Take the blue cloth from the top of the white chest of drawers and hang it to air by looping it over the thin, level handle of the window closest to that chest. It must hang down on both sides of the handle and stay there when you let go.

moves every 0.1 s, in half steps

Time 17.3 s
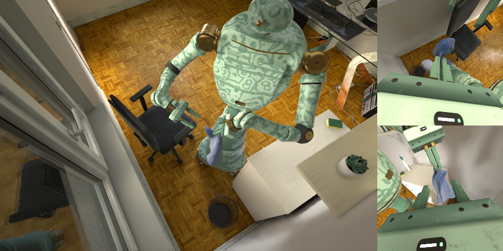C562 R509741378582538458454500411055e474743470 L530749368445583510518500598004e628727355

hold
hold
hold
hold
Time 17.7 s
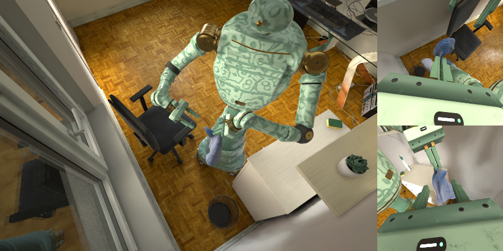C562 R509741378582538458454500411055e474743470 L530749368445583510518500598004e628727355

R505500498
R512504495500500500497
R520508488
R528512486500502500496
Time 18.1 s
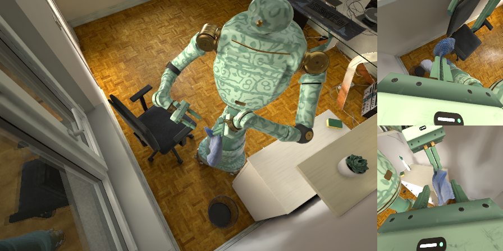C562 R511742377582538458454500411052e475744469 L530749368445583510518500598004e628727355

R532514484500504500500
R535514483
R533512482e523516483
R530512483500502500497
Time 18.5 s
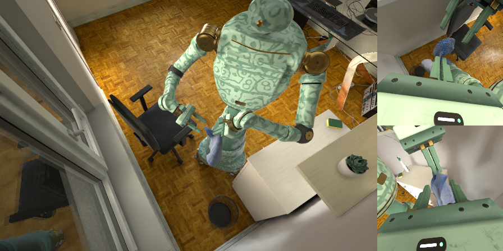C562 R518745373582538456453500412050e479747466 L530749368445583510518500598004e628726355

R529514484
R527512488500500500500
R519508490
R510504494
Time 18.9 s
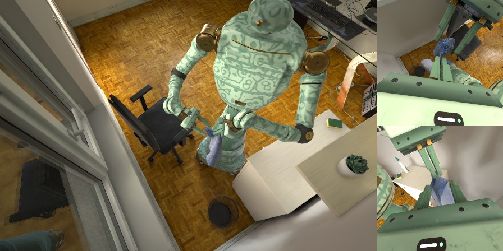C562 R523748370582537456453500412047e483749464 L530749368445583510518500598004e628726355

R505502498
hold
hold
R499498502500500500475
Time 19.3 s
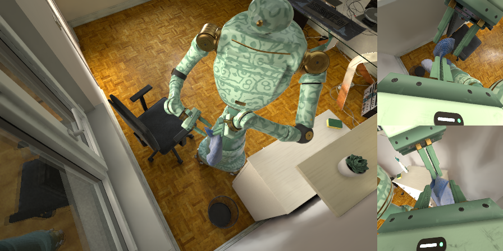C562 R524748370582538456453500412047e483749464 L530749368445583510518500598004e629726355

hold
R500500500
hold
hold
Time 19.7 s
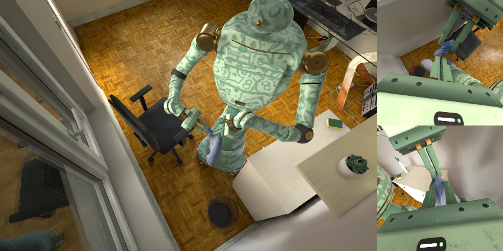C562 R524748370582537456453500412022e483749464 L530749368445583510518500598004e629726355

R502498501500500500490
R502498501500500500490
R500500500500500500494
R500500500500500500494
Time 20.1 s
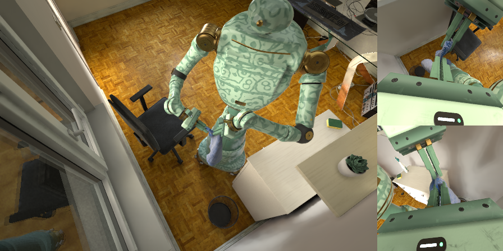C562 R524748369582537456453500412005e483749463 L530749368445583510518500598004e629726355

hold
hold
L501498503
R501500503500500500490
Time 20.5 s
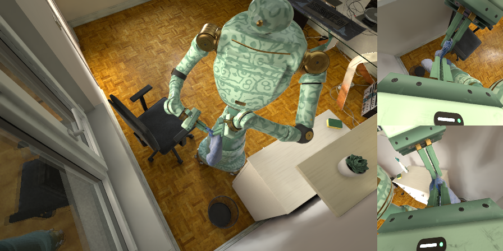C562 R524748369582537456453500412005e483749463 L530749368445583510518500598004e629726355

hold
R500500500
hold
hold
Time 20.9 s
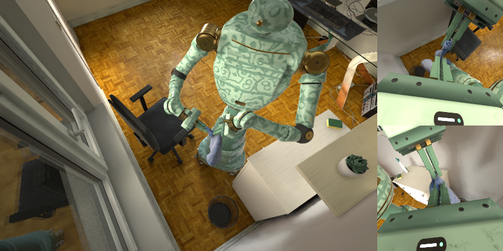C562 R524748370582537456453500412004e483749464 L530749368445583510518500598004e629726355

hold
hold
L500498500500500500510
L500500500500500500504
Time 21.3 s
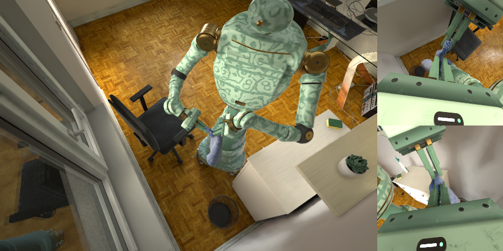C562 R524748370582537456453500412004e483749464 L530749368445583510518500598014e628726355

L502500501
hold
hold
hold
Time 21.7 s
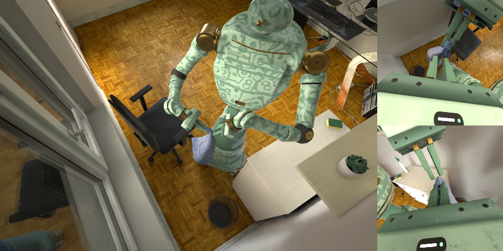C562 R524748370582538456453500412004e483749464 L530749368445583510518500598014e629726355

hold
hold
L500500500500500500521
hold
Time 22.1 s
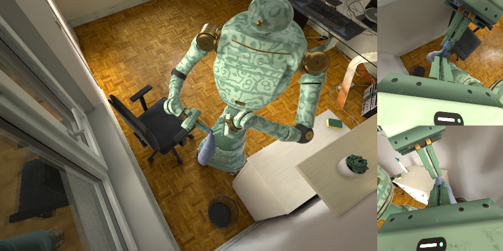C562 R524748370582538456453500412004e483749464 L530750368445583510518500598012e629726355

hold
hold
L502498501500500500516
L504496500
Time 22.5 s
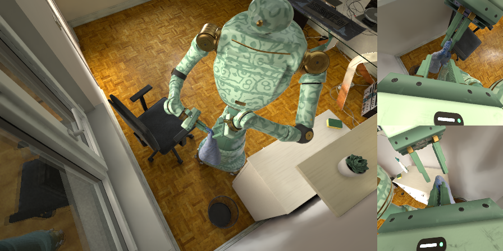C562 R524748370582537456453500412004e483749464 L530749368445583510518500598043e629726355

L510494499500500500504
R497498501500502500500 L521488496
R494496499 L534482492
R481492496500508500500 L540478490
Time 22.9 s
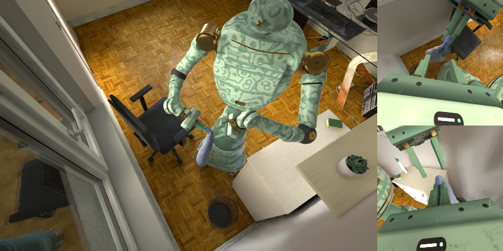C562 R523748369581537456452500412004e483749464 L535747367445583510518500598047e632725354

R466486495500514500500 L540478490
R446478495500520500500 L531482494
R429470492502526501500e494496515 L520488497500500500503
R415466491502532501500e497498514 L510494499
